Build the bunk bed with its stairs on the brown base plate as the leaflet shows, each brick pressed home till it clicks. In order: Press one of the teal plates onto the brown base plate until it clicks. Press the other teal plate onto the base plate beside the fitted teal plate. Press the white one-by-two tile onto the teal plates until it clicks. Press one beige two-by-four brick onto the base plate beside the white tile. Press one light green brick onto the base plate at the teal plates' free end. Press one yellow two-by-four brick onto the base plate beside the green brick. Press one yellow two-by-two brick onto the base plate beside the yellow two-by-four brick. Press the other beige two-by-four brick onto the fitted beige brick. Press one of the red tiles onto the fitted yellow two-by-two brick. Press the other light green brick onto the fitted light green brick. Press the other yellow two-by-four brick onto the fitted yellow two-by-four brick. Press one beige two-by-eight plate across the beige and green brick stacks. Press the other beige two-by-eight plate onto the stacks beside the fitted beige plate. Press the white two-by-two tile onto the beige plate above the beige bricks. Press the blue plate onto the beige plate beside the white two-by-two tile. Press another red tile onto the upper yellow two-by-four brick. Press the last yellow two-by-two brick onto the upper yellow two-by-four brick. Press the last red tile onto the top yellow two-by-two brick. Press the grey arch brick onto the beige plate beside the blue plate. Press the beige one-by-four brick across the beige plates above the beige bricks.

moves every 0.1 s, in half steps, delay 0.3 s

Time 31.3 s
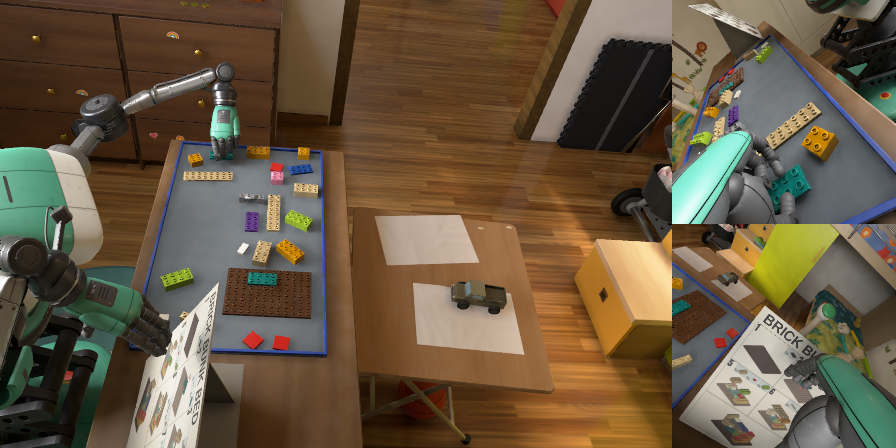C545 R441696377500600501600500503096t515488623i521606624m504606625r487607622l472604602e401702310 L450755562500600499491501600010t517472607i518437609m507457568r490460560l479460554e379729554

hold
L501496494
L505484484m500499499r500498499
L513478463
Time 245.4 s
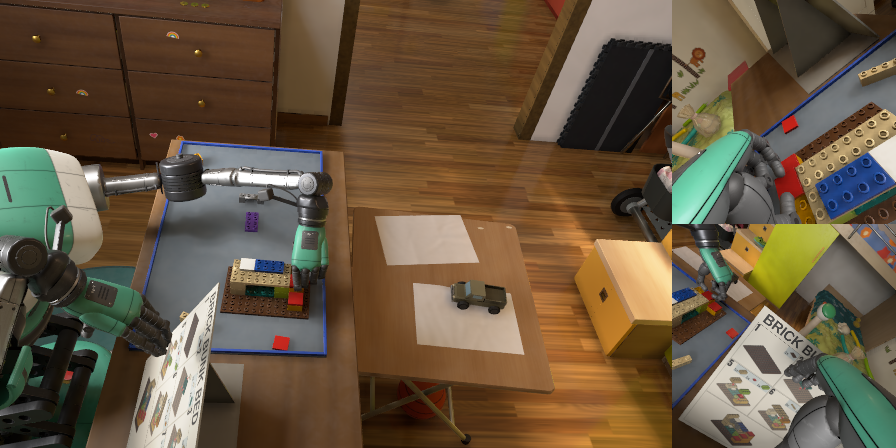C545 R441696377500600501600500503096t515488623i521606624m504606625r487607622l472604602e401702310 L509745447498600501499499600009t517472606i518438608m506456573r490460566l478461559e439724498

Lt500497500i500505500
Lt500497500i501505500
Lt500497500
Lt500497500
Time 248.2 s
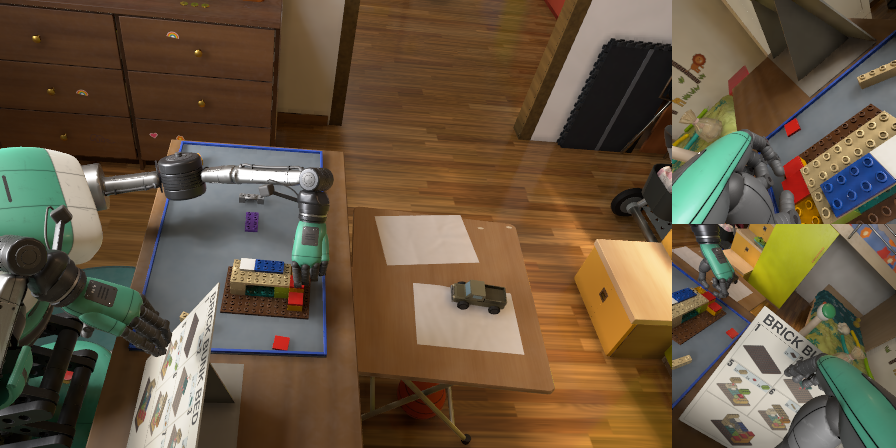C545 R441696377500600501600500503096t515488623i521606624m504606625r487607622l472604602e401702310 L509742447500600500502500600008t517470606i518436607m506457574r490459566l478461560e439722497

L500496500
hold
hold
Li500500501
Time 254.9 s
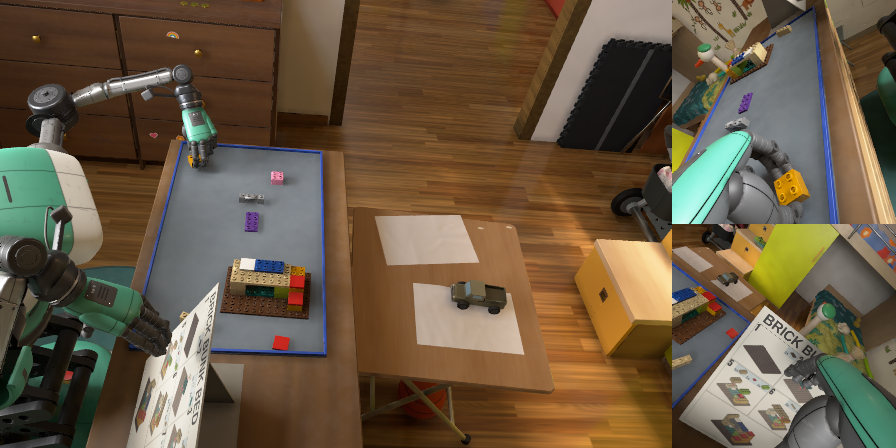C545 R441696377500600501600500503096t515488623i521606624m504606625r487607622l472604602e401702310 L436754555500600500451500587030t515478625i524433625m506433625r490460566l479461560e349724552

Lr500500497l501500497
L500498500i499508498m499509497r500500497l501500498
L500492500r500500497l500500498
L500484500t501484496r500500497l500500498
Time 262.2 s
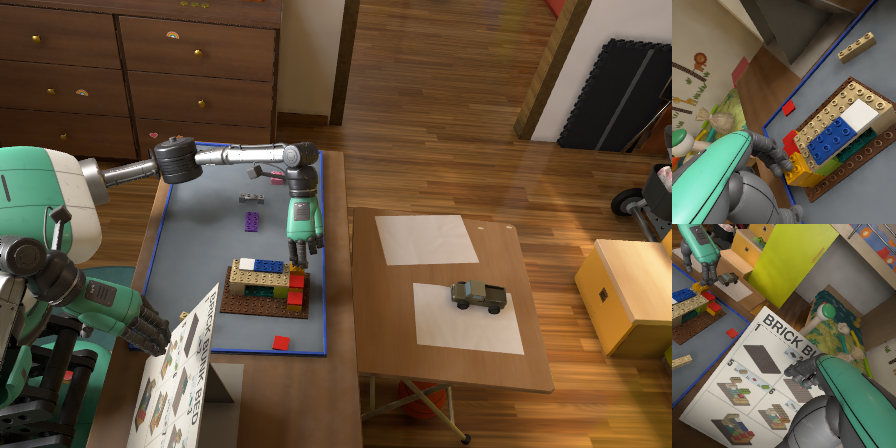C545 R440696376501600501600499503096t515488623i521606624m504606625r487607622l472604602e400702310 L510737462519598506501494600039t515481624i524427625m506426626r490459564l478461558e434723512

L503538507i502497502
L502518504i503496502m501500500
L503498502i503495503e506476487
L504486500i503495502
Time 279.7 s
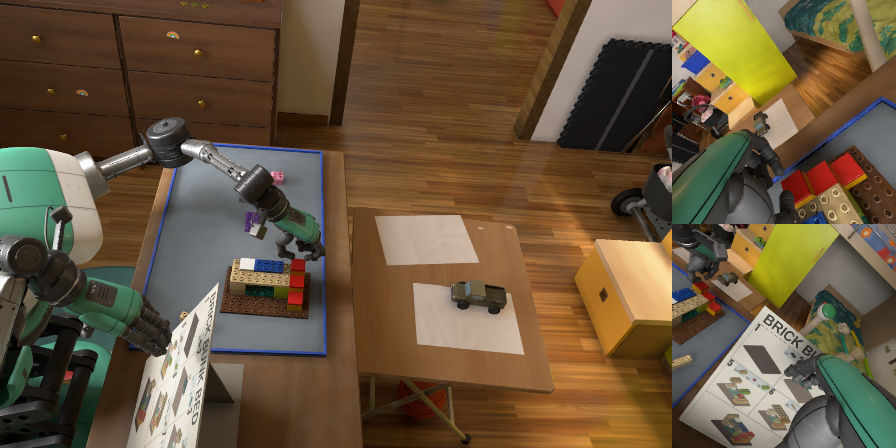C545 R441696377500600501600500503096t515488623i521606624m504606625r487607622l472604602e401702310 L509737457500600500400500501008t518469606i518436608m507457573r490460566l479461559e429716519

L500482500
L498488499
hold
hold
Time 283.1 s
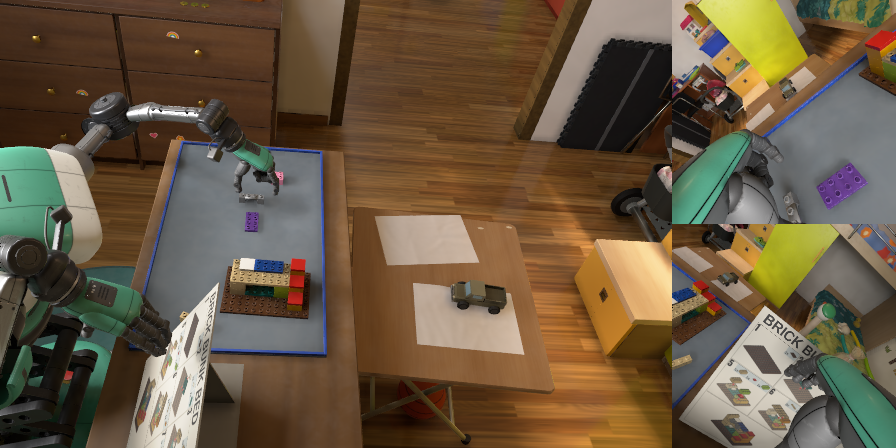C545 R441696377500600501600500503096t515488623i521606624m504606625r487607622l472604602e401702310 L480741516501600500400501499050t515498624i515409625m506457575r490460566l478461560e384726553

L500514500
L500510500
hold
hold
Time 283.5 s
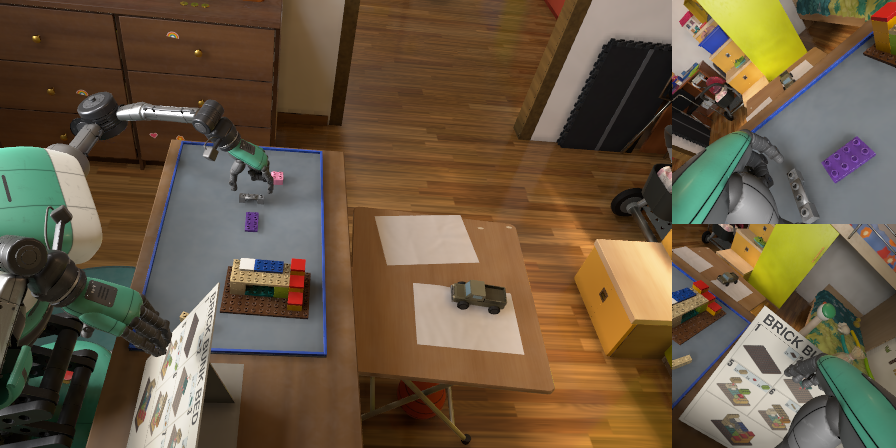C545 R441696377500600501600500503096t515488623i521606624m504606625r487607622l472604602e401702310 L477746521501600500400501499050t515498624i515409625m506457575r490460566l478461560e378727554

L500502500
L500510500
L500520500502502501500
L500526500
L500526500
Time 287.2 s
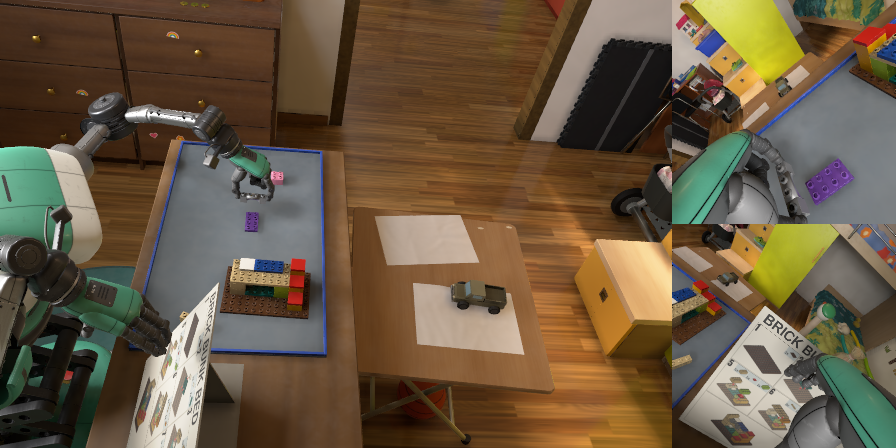C545 R441696377500600500600500503096t515488623i521606624m504606625r487607622l472604602e401702310 L479743511500600500400500500039t515490624i515417625m506455563r490459557l478458551e385726553

L523480390
L521482389
L520486390e576472445
L520490390498502499500e570468440
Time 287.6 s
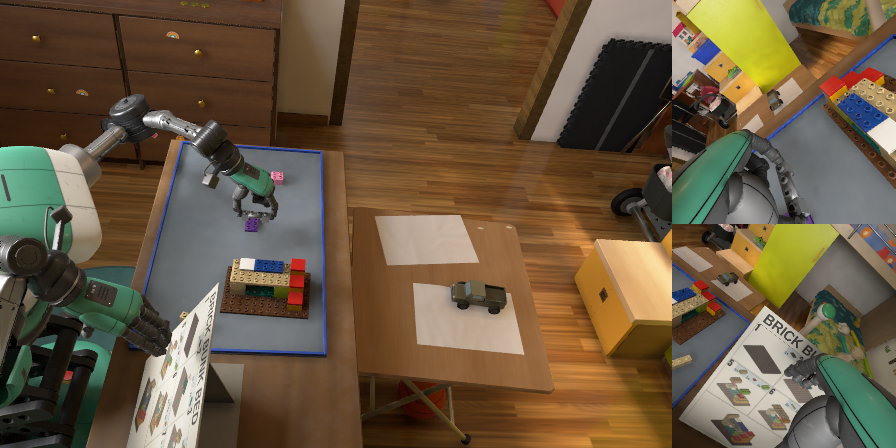C545 R441696377500600501600500503096t515488623i521606624m504606625r487607622l472604602e400702310 L482737489500600501400500501039t515490624i515417625m506455563r490458556l478458551e401721546

L522494391e566470435
L520498395
L515508413
L510516438
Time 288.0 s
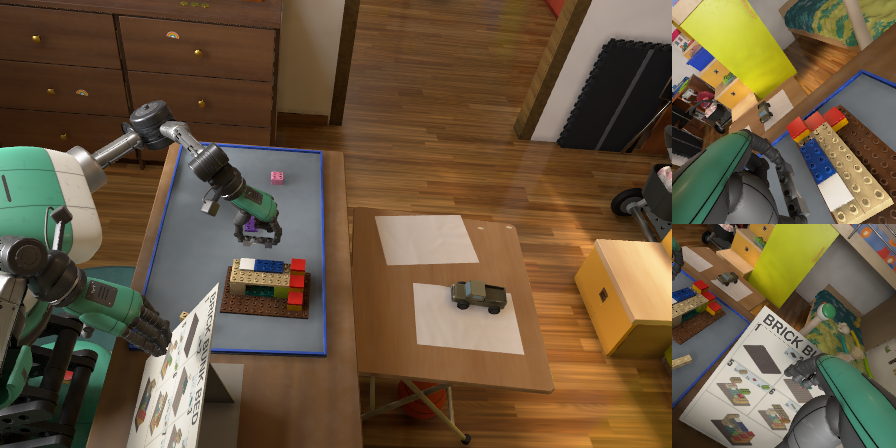C545 R441696377500600500600500503096t515488623i521606624m504606625r487607622l472604602e401702310 L485733466500600500400500501039t515490624i515417625m506455563r490458556l478458551e417716534

L505522468
L502520489
L500516500
L499510502
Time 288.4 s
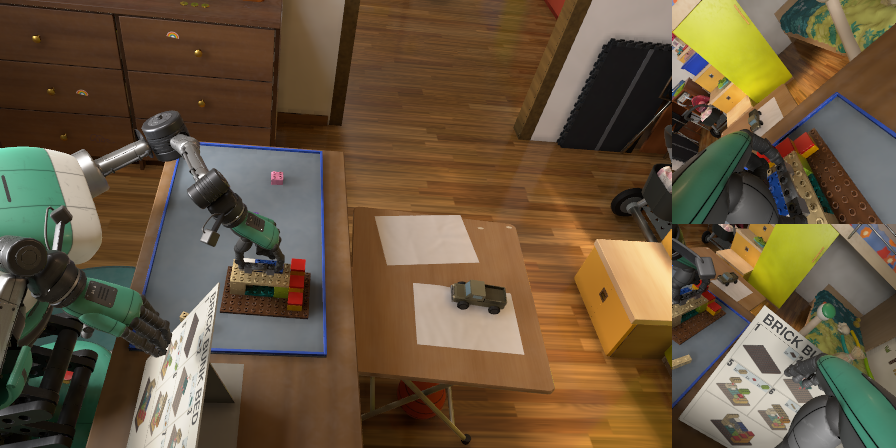C545 R441696376500600501600500503096t515488623i521606624m504606625r487607622l472604602e401702310 L488735447500600500400500502039t515490624i515417625m506455563r490458556l478458551e427713522

hold
hold
L500502500
hold
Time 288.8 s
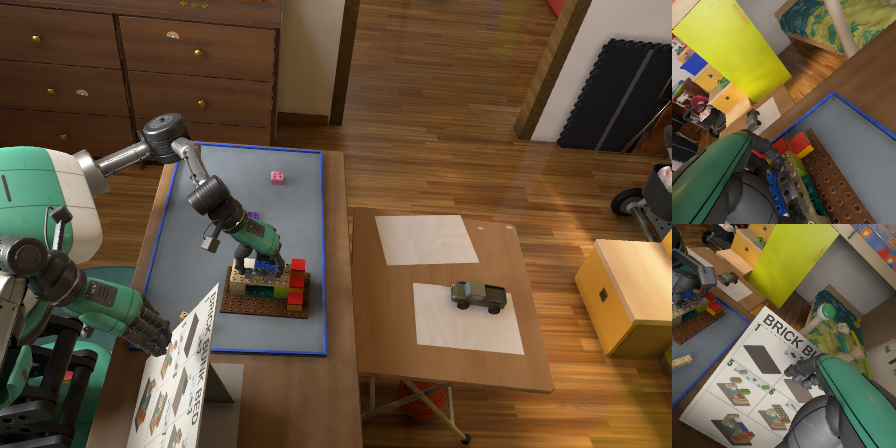C545 R441696377500600501600500503096t515488623i521606624m504606625r487607622l472604602e401702310 L488737446500600500400500501039t515490624i515417625m506455563r490458556l478458551e427715521

hold
L498506499501500498500
L498512499499500497500
L500516500499500497500
L499514502
L499510502
hold
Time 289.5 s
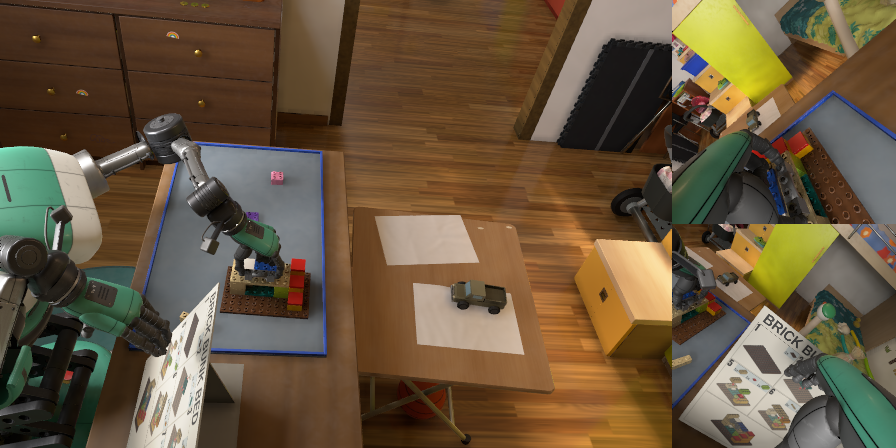C545 R441696376500600501600500503096t515488623i521606624m504606625r487607622l472604602e401702310 L488738446501600500400501502039t515490624i515417625m506455563r490458556l478458551e427715522

hold
Lt500484499r500499500
hold
hold
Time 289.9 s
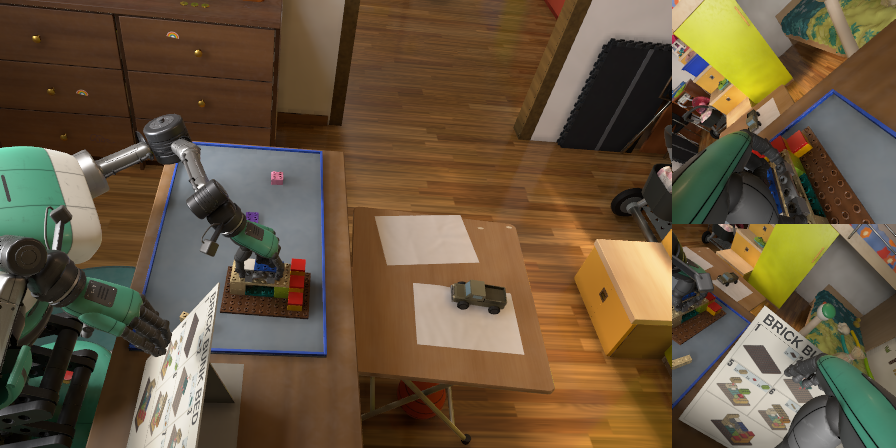C545 R441696376500600501600499503096t515488623i521606624m504606625r487607622l472604602e400702310 L488740446502600500400502502039t515490624i515417625m506455563r490458556l478458551e427716522

L498512499t500474496i502526496
L498518499t501465493i503534493
L498522499t502465492i504535492
L500524500t503464492i505536492
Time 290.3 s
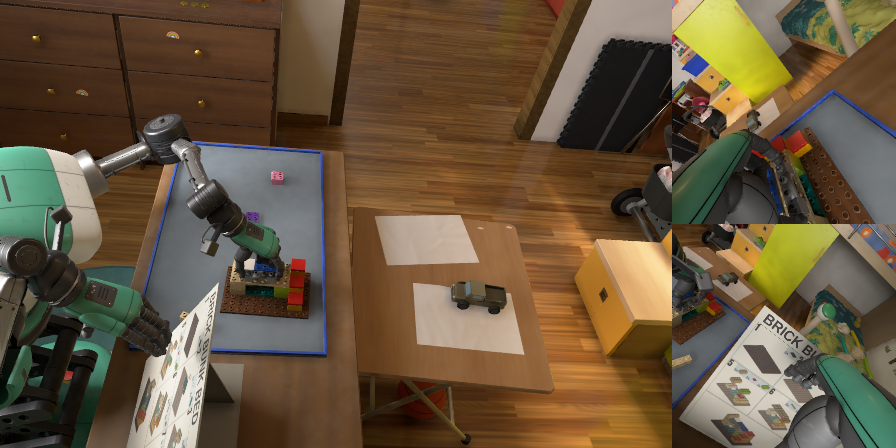C545 R441696376500600501600500503096t515488623i521606624m504606625r487607622l472604602e401702310 L488740446502600500400502501039t515490624i515417625m506455563r490457556l478458551e427716522

Lt503464492
L500522500
L500514500e497490501
L500504500t502472495i502528495e498490499
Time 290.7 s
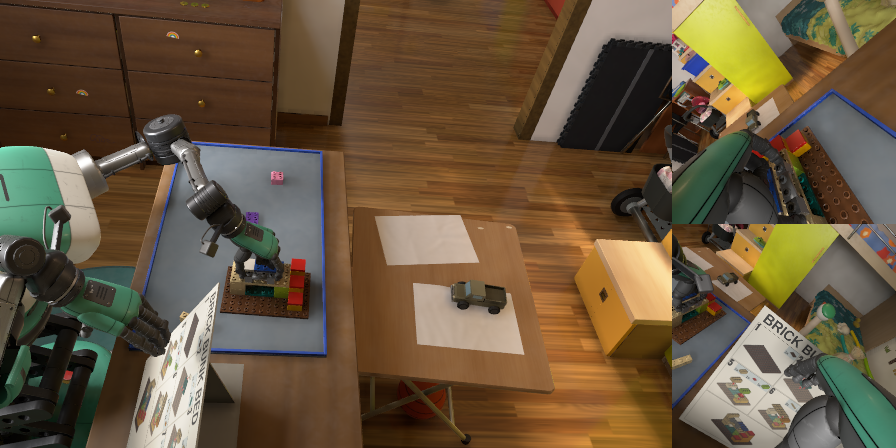C545 R440696376501600501600499503096t515488623i521606624m504606625r487607622l472604602e400702310 L488740446502600499400502501038t515489624i515417625m506455563r490457556l478458551e427717522

L500502500t500491499i500510499e500490496
Lt500501500i500499500e501498498
Lt500501500i501498500
Lt500501500i501498500
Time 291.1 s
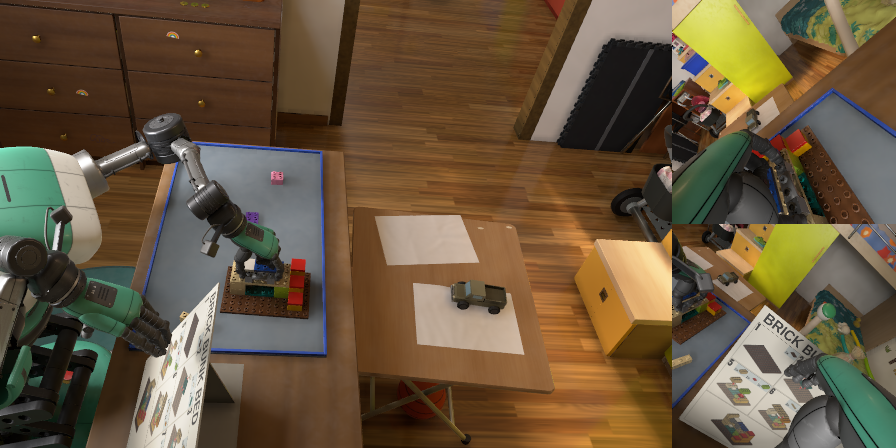C545 R441696376500600501600500503096t515488623i521606624m504606625r487607622l472604602e401702310 L488740446501600500400501501038t515489624i515417625m506455563r490457556l478458551e427716522

Lt500502500i500498500
L498502499t500506500i500495500m500501502r500501501l500501501
Lt500507500i500495500m500501505r500502504
Lt500504500i500498500m500502507r500501504l501502505
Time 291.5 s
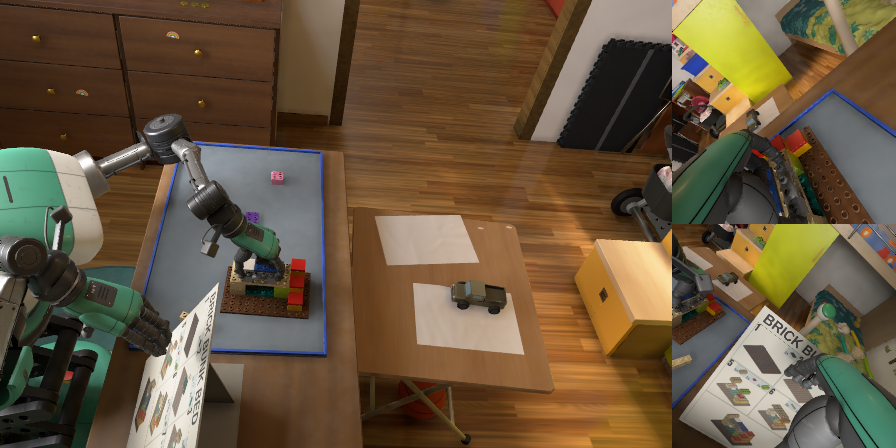C545 R441696377500600501600500503096t515488623i521606624m504606625r487607622l472604602e401702310 L488740446501600500400501501042t515492624i515414625m506455563r490457556l478458551e427716522

Lt500501500m500501507r500501507l501501503
L500498500t500499500m500500506l501501505
L500478500r500501505l500501504
L497460501t500499500r500500502l500501504
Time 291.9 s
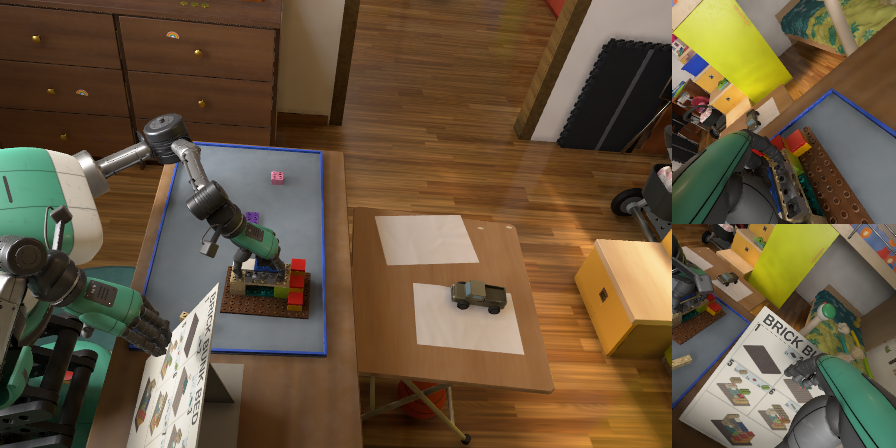C545 R441696377500600501600500503096t515488623i521606624m504606625r487607622l472604602e401702310 L488740446502600500400502501050t515498624i515410625m506456568r490459559l478459553e427716522

L481466500500500504500m500500501r500500501l500500502
L463488499501500510500
L454500498501500510500e492488505
L456502499501498510500e492488505
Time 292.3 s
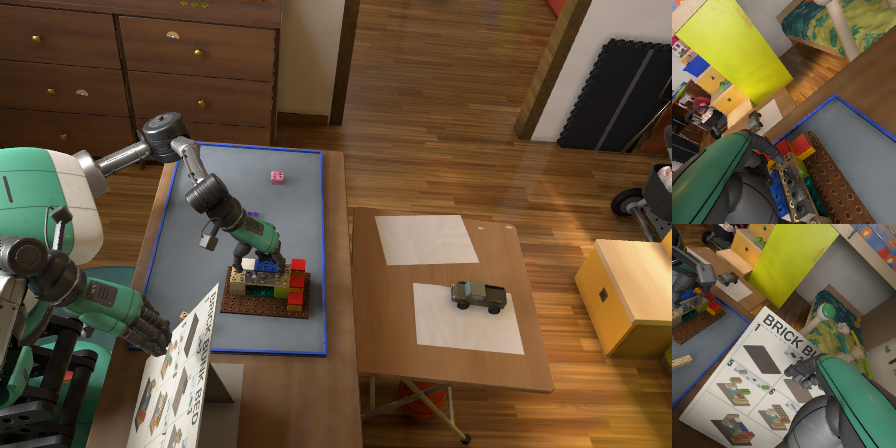C545 R441696376500600501600500503096t515488623i521606624m504606625r487607622l472604602e401702310 L488735446501600500400501501049t515497624i515410625m506456574r490460566l478461559e427714522

L471506498500498507500e495488501
L488514500e500500500
L497522498e501506503
L498526499e501508503
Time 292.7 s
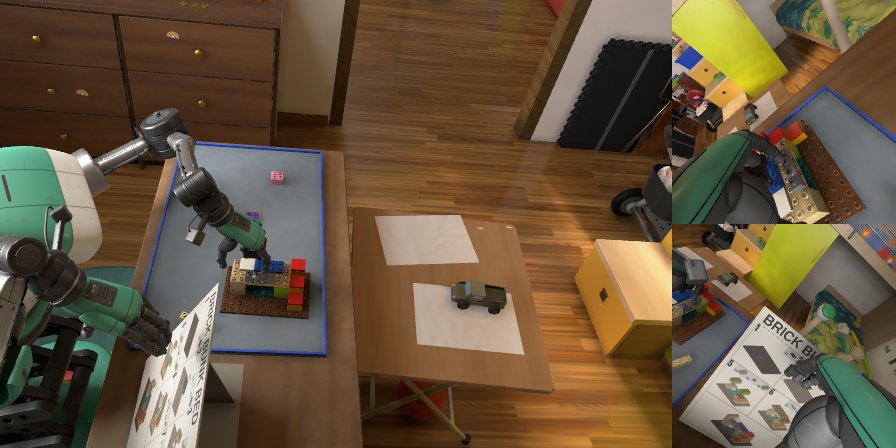C545 R441696377501600501600499503096t515488623i521606624m504606625r487607622l472604602e400702310 L479734446495600500400495501048t515497624i515410625m506457574r490460566l479461559e426712523

L497530498e501508503
L497536501e501508503
Li501502501e502506501
L502530501
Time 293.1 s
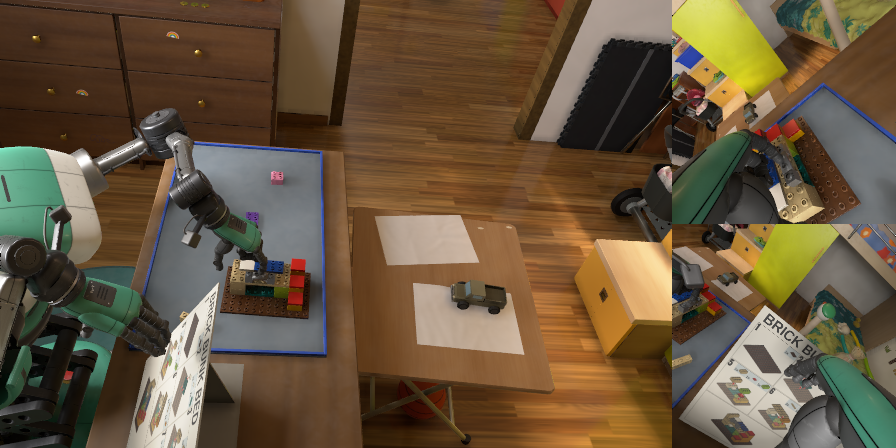C545 R440696376501600501600499503096t515488623i521606624m504606625r487607622l472604602e401702310 L478735446496600500400496501049t515497624i515409625m506457574r490460566l479461559e426713523

L505514503i502504502
L507496504
L505486503i502504501
L502478501
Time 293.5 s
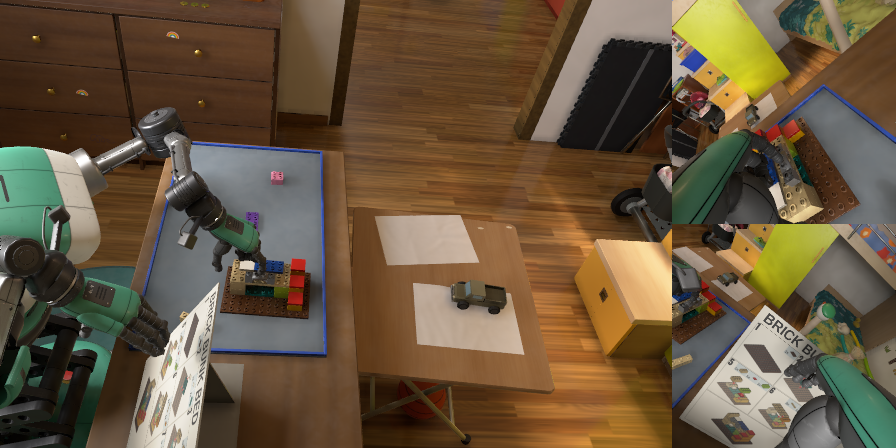C545 R440696376501600501600499503096t515488623i521606624m504606625r487607622l472604602e401702310 L478736446498600500400498501049t515497624i514408625m506457574r490460566l479461559e425713524

L498482499i499500499
L498492499i499498499
hold
hold
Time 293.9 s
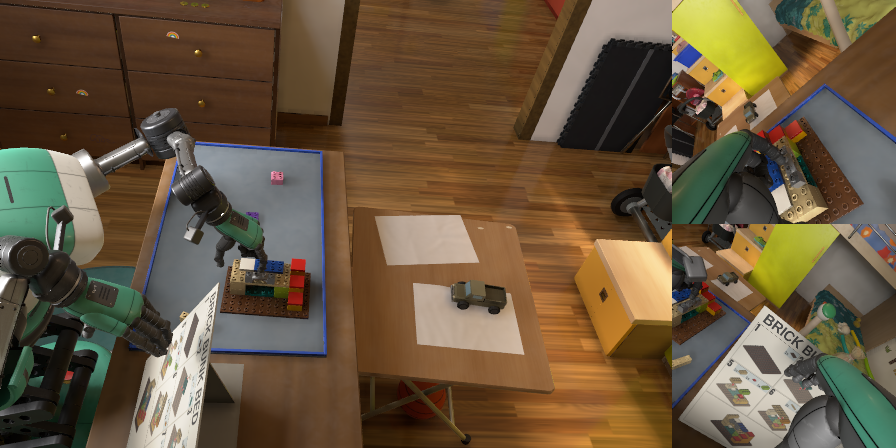C545 R441696377500600501600500503096t515488623i521606624m504606625r487607622l472604602e401702310 L479733446494600500400494501047t515497624i516412626m506457574r490460566l479461559e426712522

L492500490500506500500t500501500i500498500
L480496479499510497500i500498500
L466500460500518496500
L453510446500526496500
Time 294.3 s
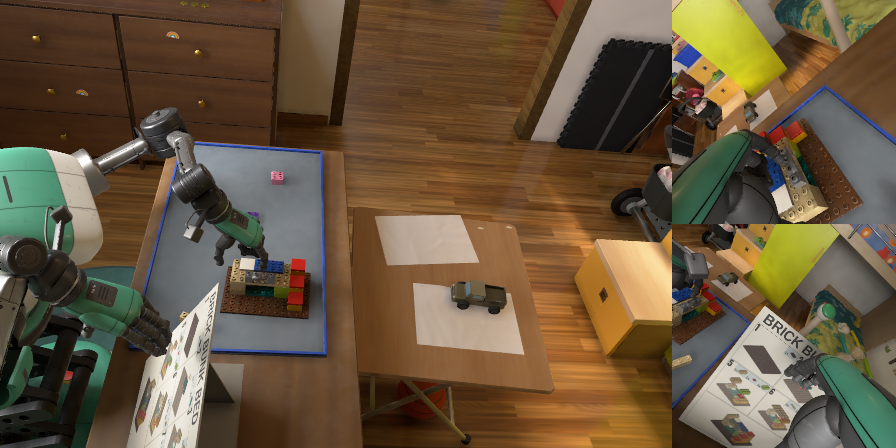C545 R441696377500600501600500503096t515488623i521606624m504606625r487607622l472604602e401702310 L478732446494600500400494501048t515497624i515410625m506457574r490460566l479461559e426711522

L444524435500530496500e507496488
L441534431499532495500
L444542435498530496500
L452550445498526496500
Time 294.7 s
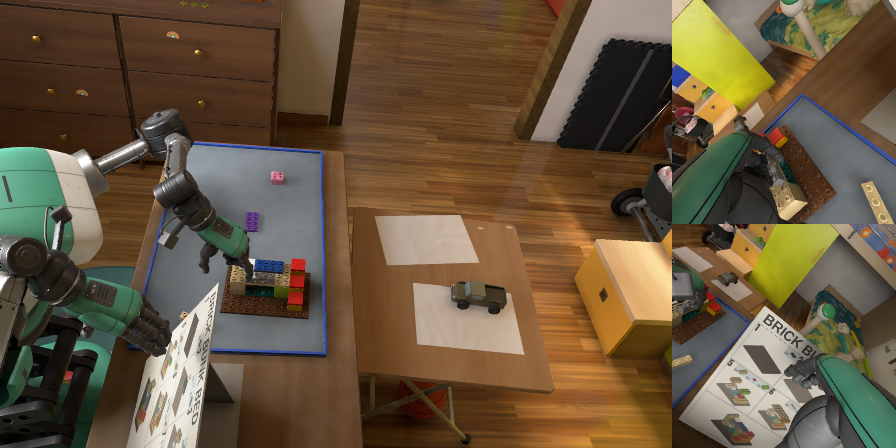C545 R441696377500600501600500503096t515488623i521606624m504606625r487607622l472604602e401702310 L470732437497600501401497516050t515497624i515409625m506457574r490460566l479461559e427711521

L468548464498518496500
L484542481498510499500
L493530493
L497522498
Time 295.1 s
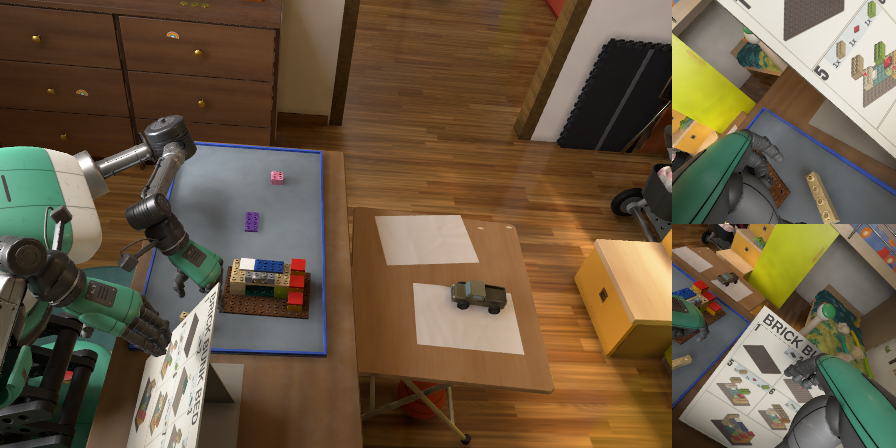C545 R441696376500600501600500503096t515488623i521606624m504606625r487607622l472604602e400702310 L459741425501600501406500535050t515497624i515409625m506457574r490460566l479461559e429713518

L500512500
L502508501
hold
hold
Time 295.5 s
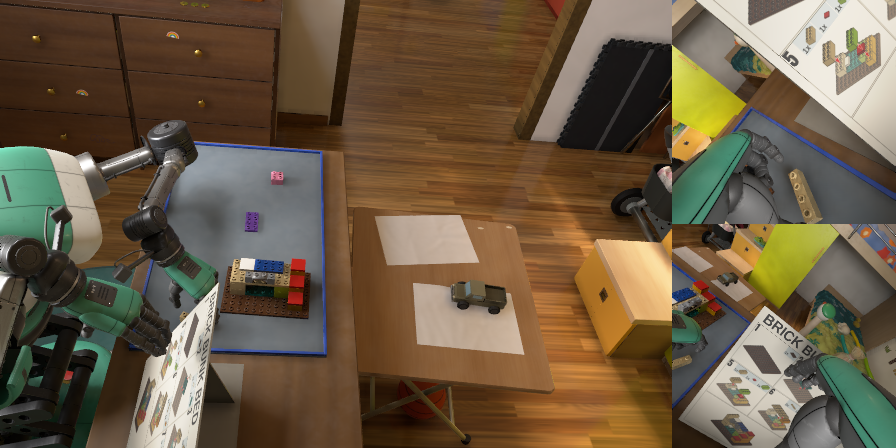C545 R441696377500600501600500503096t515488623i521606624m504606625r487607622l472604602e401702310 L458746424501600500407501538050t515497624i515409625m506457574r490460566l479461559e430716518

hold
L497514498
L494524499
L494532499
L498530499499500502500e498502503
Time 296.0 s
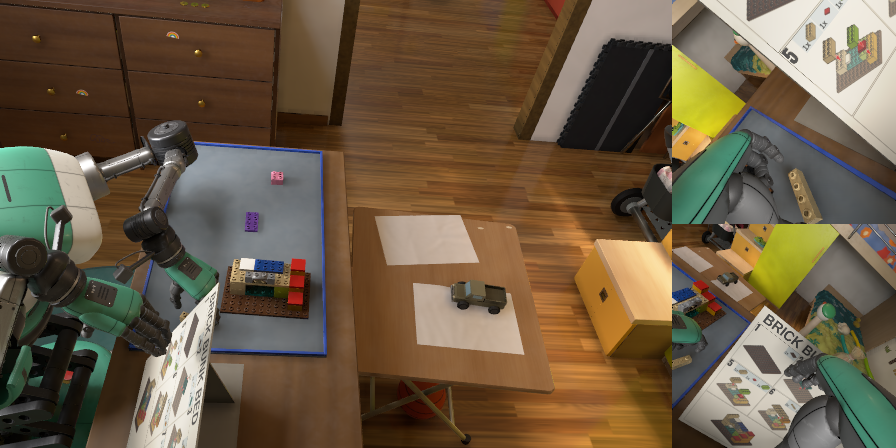C545 R441696377500600501600500503096t515488623i521606624m504606625r487607622l472604602e401702310 L458747424501600500407501537050t515497624i515409625m506457574r490460566l479461559e430717518

L498522499
L500514500
hold
hold
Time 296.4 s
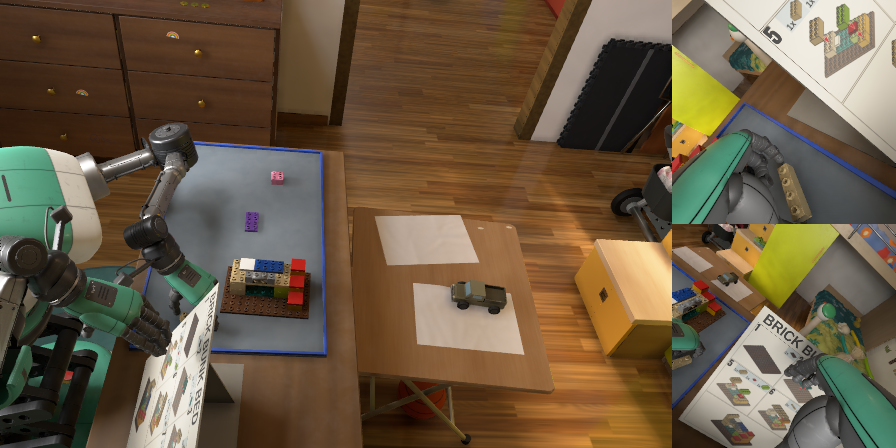C545 R441696377500600501600500503096t515488623i521606624m504606625r487607622l472604602e400702310 L457753423500600500407500538050t515497624i515409625m506457574r490460566l479461559e430719518

Lt500496500i500504500
Lt500494500i500506500
Lt500494500i500506500
Lt500495500i500506500
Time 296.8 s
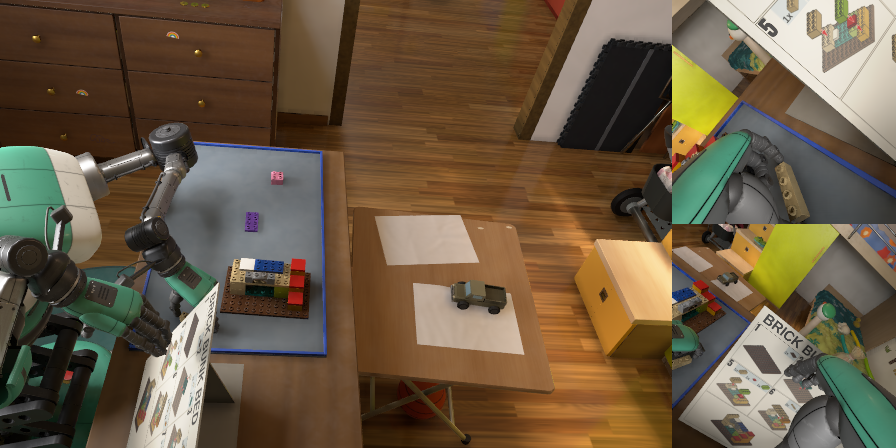C545 R441696377500600501600500503096t515488623i521606624m504606625r487607622l472604602e400702310 L457754423500600500407500538050t515497624i515409625m506457574r490460566l479461559e430719519

Lt500495500i500506500
Lt500497500i500504500
Lt500491500i500509500m500500498r500500499l500500499
Lt501485499i501515499m500500497r500500497l501500497
Lt501483499i501516499m500500497
L498498499t501482498i501517498m500500497r500500497l501499497
L498492499m500500497r500500497
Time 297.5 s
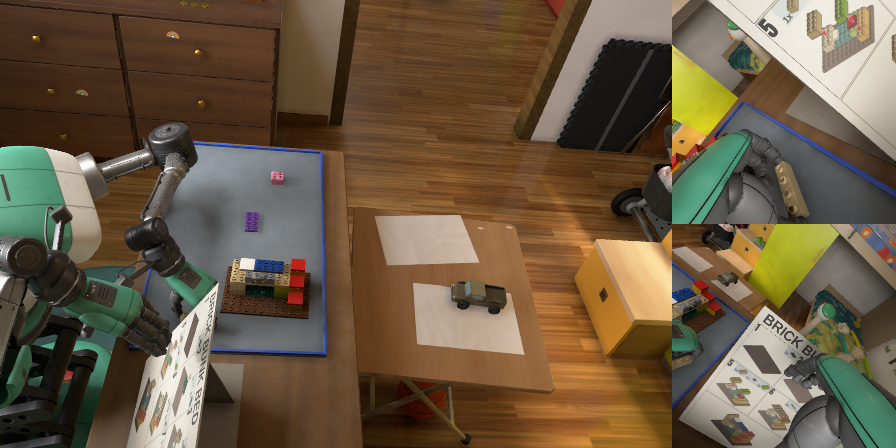C545 R441696377500600501600500503096t515488623i521606624m504606625r487607622l472604602e400702310 L457754423500600500407500538040t515492624i515416625m506457574r490460566l479461559e430719519

L500484500m500500497l500500498
L500480500t501483499m500500497r500500497l500500498
L500486500
Lm500500497r500499497l500499498
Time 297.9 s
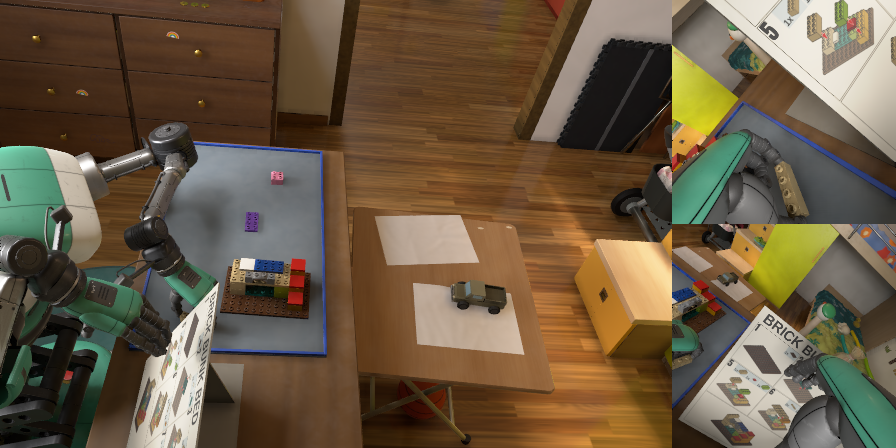C545 R441696377500600501600500503096t515488623i521606624m504606625r487607622l472604602e400702310 L457753423500600500407500538038t515490624i514417625m506456569r490460562l479460555e430719518

hold
hold
L501490505500506500500m500499498r499499499l500499499
L505476510500512500500
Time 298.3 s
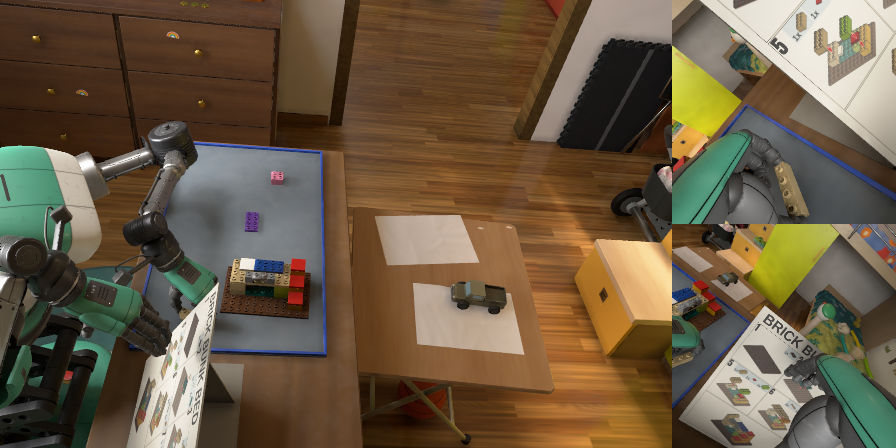C545 R441696377500600501600500503096t515488623i521606624m504606625r487607622l472604602e400702310 L457750423500600500407500538038t515490624i514417625m506456566r490460559l479460553e430718518

L510470518500520500500
L513472524500528500500m500499499r500499499l500500499
L516476531498534499500
L518478532497538501500
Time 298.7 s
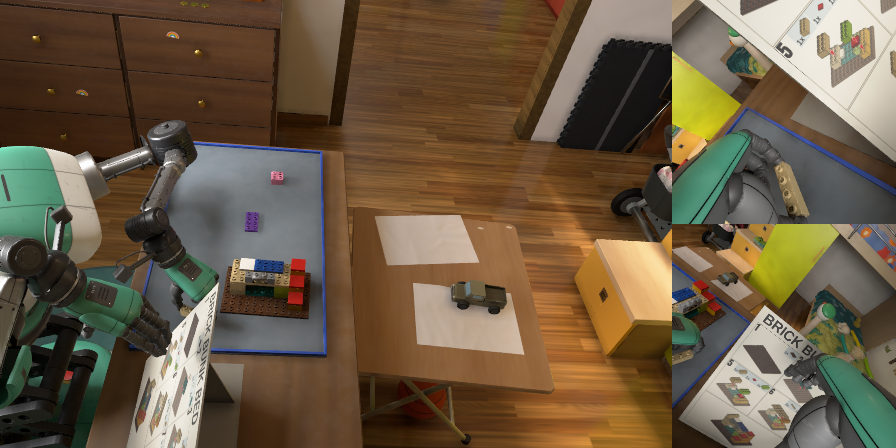C545 R441696376500600501600500503096t515488623i521606624m504606625r487607622l472604602e400702310 L458747424500600500409500541039t515490624i514417625m506456563r490458557l478458552e429717519

L516484531499538502500
L518484532499538502500
L518486532500538500500
L517488534500540500500e489506514
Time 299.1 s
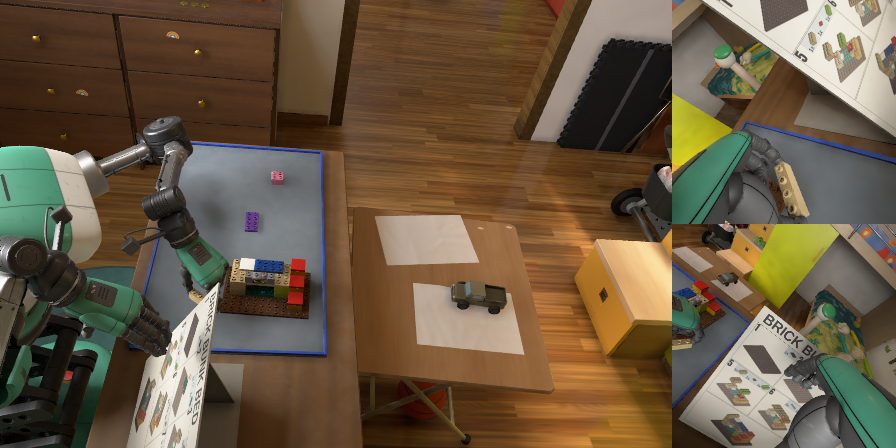C545 R441696377500600501600500503096t515488623i521606624m504606625r487607622l472604602e400702310 L461741430500600499421500561039t515490624i514417625m506455563r490458556l478458551e425720526

L515490533499540502500e492504509
L518490532499538502500
L518490532500538500500
L516494531502538501500
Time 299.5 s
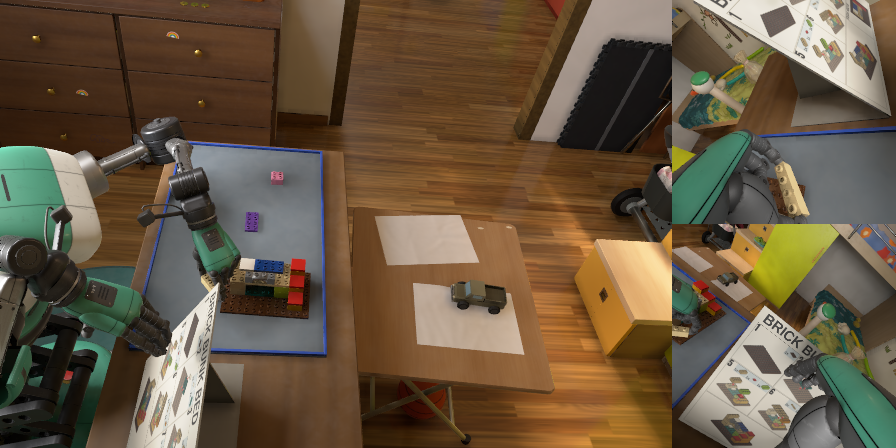C545 R441696377500600501600499503096t515488623i521606624m504606625r487607622l472604602e400702310 L465738436499600500440500580039t515490624i514417625m506455563r490458556l478458551e422723530

L518494532500538500500
L518496532500538500500t500482498i502517498r500499500
L518496532500538500500
L516498528502536501500
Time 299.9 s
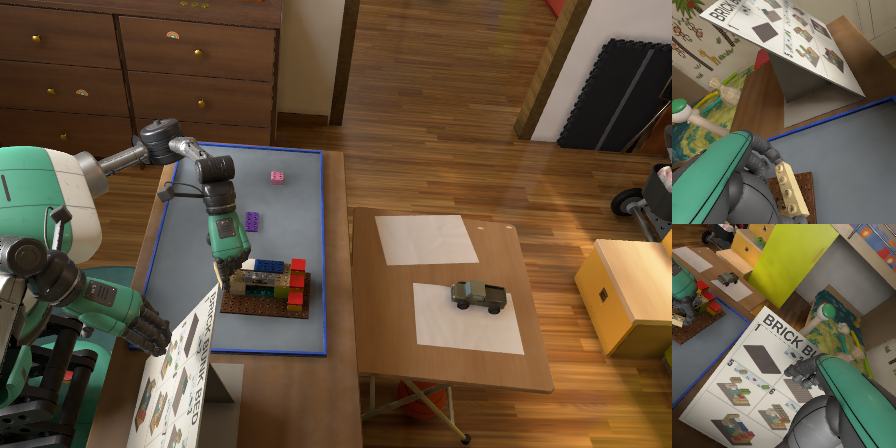C545 R441696377501600501600499503096t515488623i521606624m504606625r487607622l472604602e400702310 L469736443498600500464499593039t515490624i514417625m506455563r490458556l478458551e422725530

L513502524502530501500
L510508518502522501500
L505512510500512500500
L502516504500506500500
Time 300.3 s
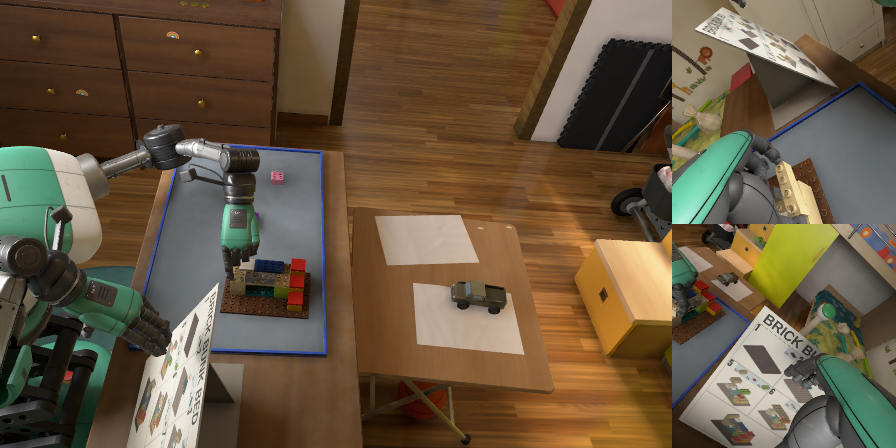C545 R441696377500600501600500503096t515488623i521606624m504606625r487607622l472604602e400702310 L473735449498600500491499600039t514490624i515417625m506455563r490457556l478458551e425727528

L499514502
hold
L500504500
hold
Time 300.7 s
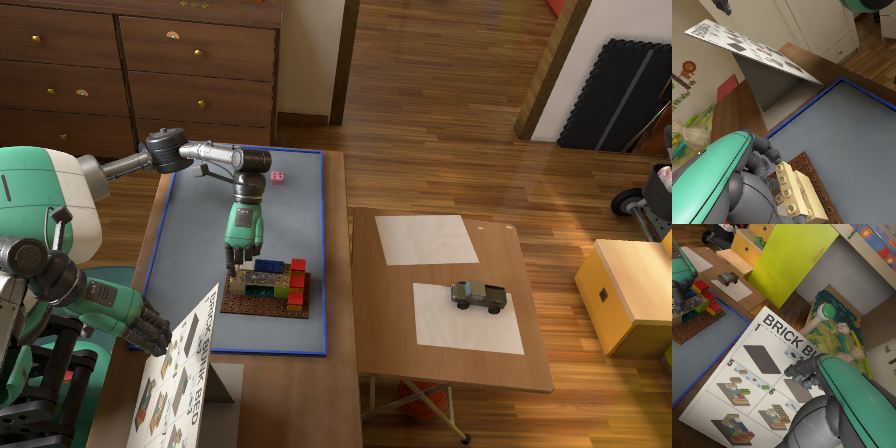C545 R441696377500600501600500503096t515488623i521606624m504606625r487607622l472604602e400702310 L475737452497600501502499600039t514490624i515417625m506455563r490457556l478458551e426728526

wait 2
L497508501500498500500e498492503
L496512500500496500500
L497514501500496500500
L498512499
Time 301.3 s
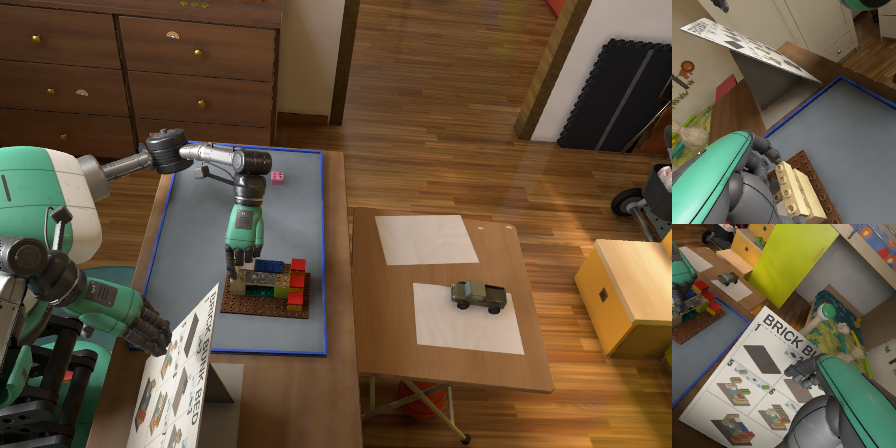C545 R441696377500600501600500503096t515488623i521606624m504606625r487607622l472604602e400702310 L475737452497600501502499600039t514490624i515417625m506455563r490457556l478458551e426729527

L502510501
L504506500
L504508500
L500508500
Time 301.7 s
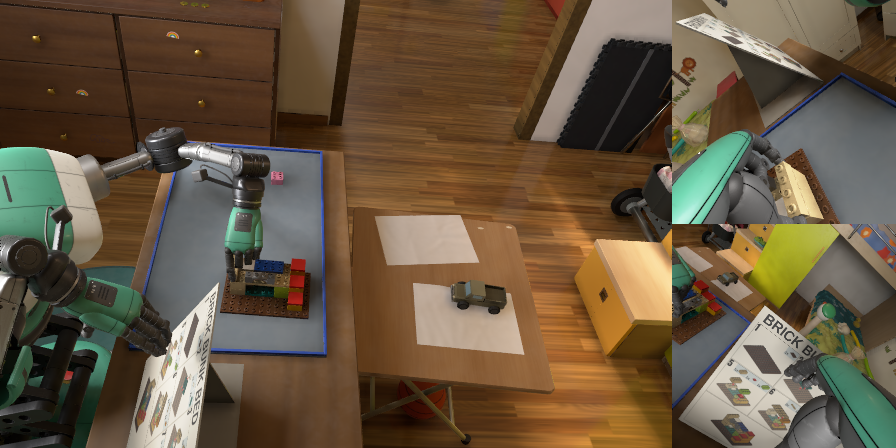C545 R441696377500600501600500503096t515488623i521606624m504606625r487607622l472604602e401702310 L474740452497600501500499600039t514490624i515417625m506455563r490457556l478458551e425729528

hold
L497506501t502483499
hold
hold
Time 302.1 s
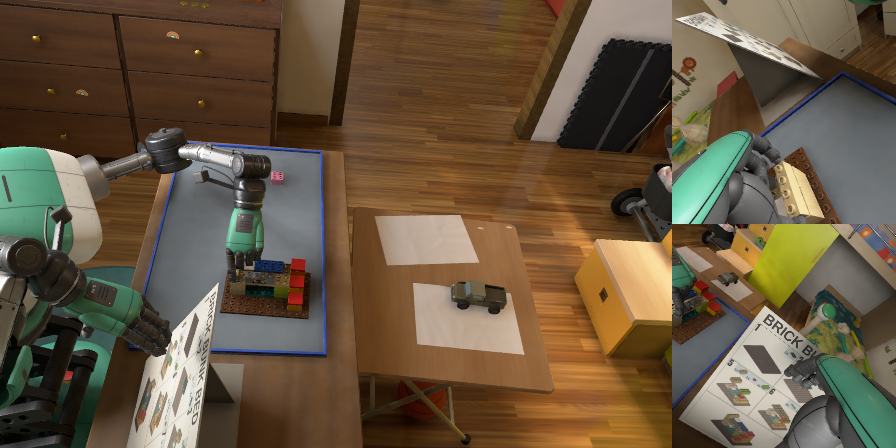C545 R441696377500600501600500503096t515488623i521606624m504606625r487607622l472604602e401702310 L475740452497600501500499600039t514490624i515417625m506455563r490457556l478458551e425729528

L498512499t502478498i502520498
L498518499t503467494i503531494m500501501l500500501
L500522500t504463492i504534492
L500526500t504462492i504535492
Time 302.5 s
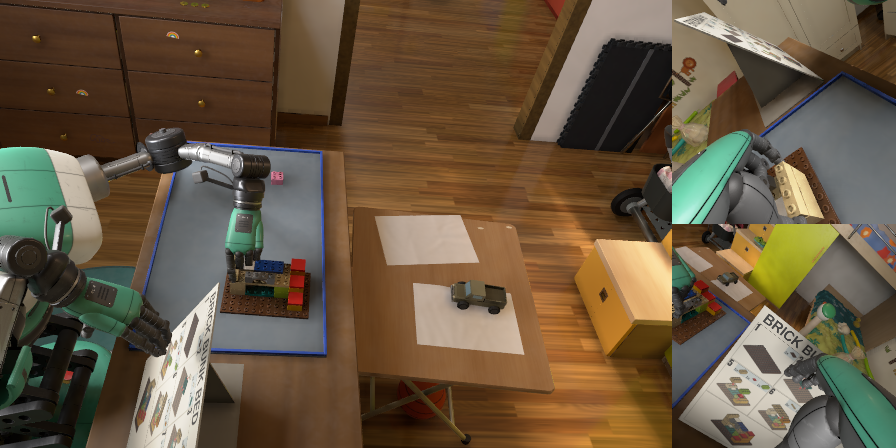C545 R441696376500600501600500503096t515488623i521606624m504606625r487607622l472604602e401702310 L475740452497600501500499600039t514491624i515418625m506455563r490457556l478458551e425729528

Lm500500499l501500500
Lt504463492
L500510500
L500500500t503472495i503527495
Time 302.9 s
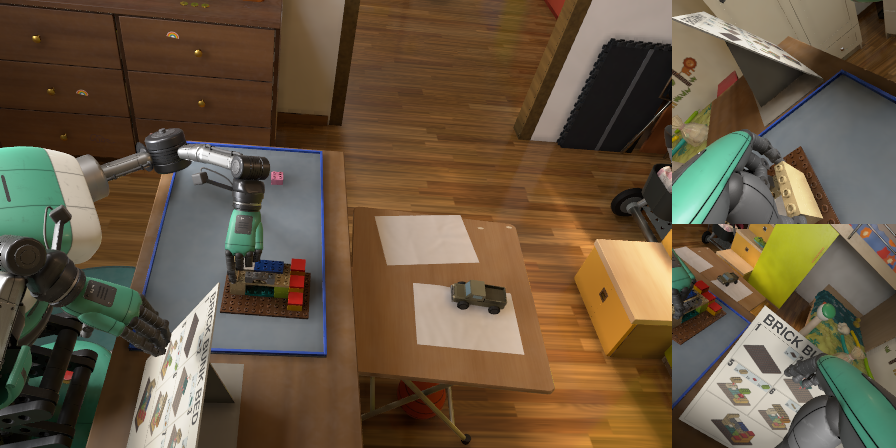C545 R440696377501600501600499503096t515488623i521606624m504606625r487607622l472604602e401702310 L475741452498600501499499600038t514490624i515418625m506456563r490457556l478458551e424730528

L498500499t501490499i501510499
Lt500501500i499500500
L497500501t499501500i499499500
Lt500501500i500498500
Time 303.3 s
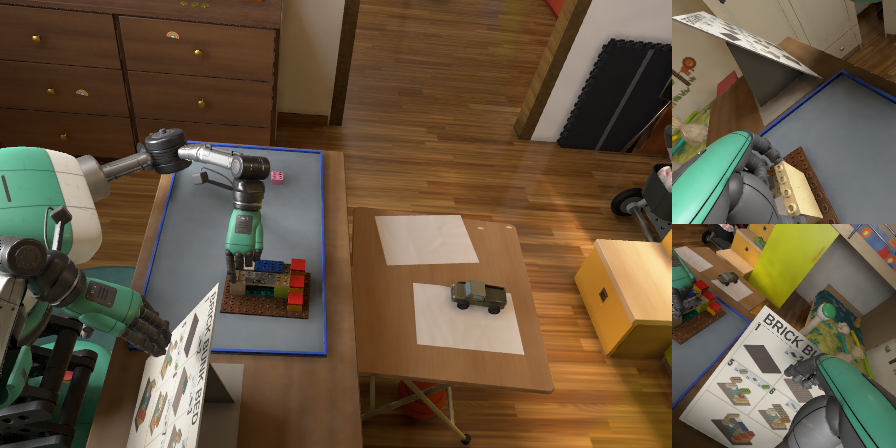C545 R441696376500600501600500503096t515488623i521606624m504606625r487607622l472604602e401702310 L475741452497600501500499600038t515490624i515418625m506455562r490457556l478458551e425730528

Lt500501500i500498500
L500502500t500505500i500495500m500500502r500501501l500501501
Lt500504500i500495500m500501506r500500503l500502504
Lm500501509r500501504l500501503
